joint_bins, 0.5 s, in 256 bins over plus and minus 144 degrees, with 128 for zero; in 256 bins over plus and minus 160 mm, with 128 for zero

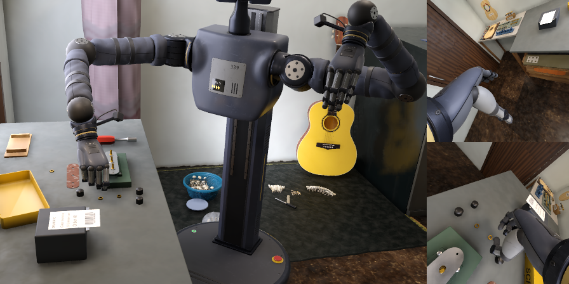R joints 93 40 -108 84 107 -38 -20, 613 -137 37, -1 0 -100, 56 83 0, 10, tips 18 29 107, 18 65 108, 6 43 74, -10 40 65, -21 39 59. L joints 23 92 25 117 97 -99 29, 375 410 345, 0 0 -100, -100 0 0, 96, tips 15 12 123, 21 -106 124, 4 -106 125, -13 -107 122, -28 -104 102. Torso joints 587. Camera 1607 669 740, -83 -39 -40, -45 89 6

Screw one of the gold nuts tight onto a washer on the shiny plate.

126 127 129 126 129 128 124 26 128 128 128 128 128 128 128 128 128 128 128 128 128 128 128 128 128 128 128 128 128 128 255 128 128 128 128 128 128 128 128 128 128 128 128 128 128 128 128
